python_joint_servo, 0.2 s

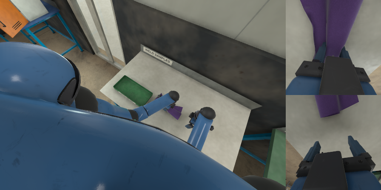R joints 2 -8 111 0 -103 -80, 384 -228 71, 0 0 -100, 98 -21 0, 94. L joints -35 12 79 0 -90 -67, 431 -27 15, 0 0 -100, -98 20 0, 46. Torso joints 817. Base. Camera 84 27 861, 38 19 -90, 45 -90 0
right.servo_j([0.041, -0.138, 1.945, 0.000, -1.804, -1.400])
right.gripper.move(0.094)
left.servo_j([-0.605, 0.205, 1.372, -0.001, -1.580, -1.168])
left.gripper.move(0.046)
torso.move(0.817)
base.move(0.000, 0.000, 0.000)

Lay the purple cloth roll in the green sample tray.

left.servo_j([-0.605, 0.203, 1.388, -0.001, -1.595, -1.168])
left.gripper.move(0.041)
